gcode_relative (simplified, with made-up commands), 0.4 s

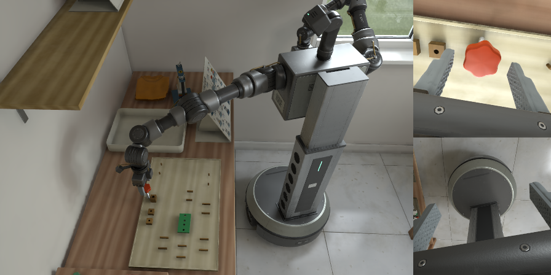R 378 -87 995, 0 0 -100, 0 -100 0, 110. L -180 869 907, 0 0 -100, 93 -36 0, 67. Base. Camera -1020 764 2063, 67 -14 -73, -23 -97 -2

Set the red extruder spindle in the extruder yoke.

T2 G91 G1 X-0.8 Y-0.4 Z-14.2
